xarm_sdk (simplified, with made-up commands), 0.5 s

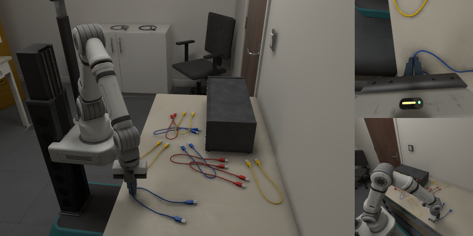R 355 -372 18, -1 -1 -100, 99 16 -1, 3. Base. Camera 629 -1067 745, -13 85 -51, 99 15 -1
arm.set_servo_cartesian([354.8, -371.8, 17.6, -179.4, 0.3, 99.5])
arm.set_gripper_position(25)
base.move(0.0, 0.0, 0.0)

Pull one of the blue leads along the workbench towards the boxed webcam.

arm.set_servo_cartesian([354.7, -371.9, 17.8, -179.5, 0.3, 99.4])
arm.set_gripper_position(188)
